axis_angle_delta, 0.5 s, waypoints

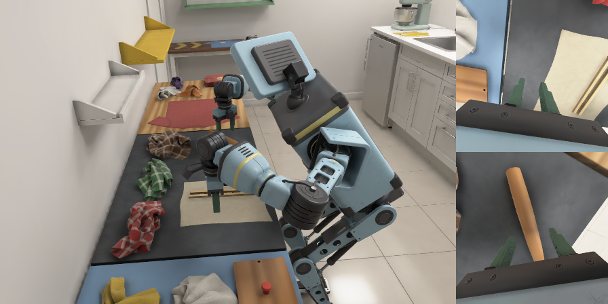R 408 -323 867, -1 -2 -100, -81 -58 2, 68. L 478 345 919, 0 0 -100, 0 -100 0, 30. Base. Camera 478 1293 1600, -4 -88 -46, -100 7 -4

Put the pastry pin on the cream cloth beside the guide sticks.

right position: 0.1 0.5 -1.3; rotation: -0.19 0.21 0.96 0.3; gripper: 6.2
left position: 0.0 0.0 0.0; rotation: -0.27 0.42 -0.86 0.1
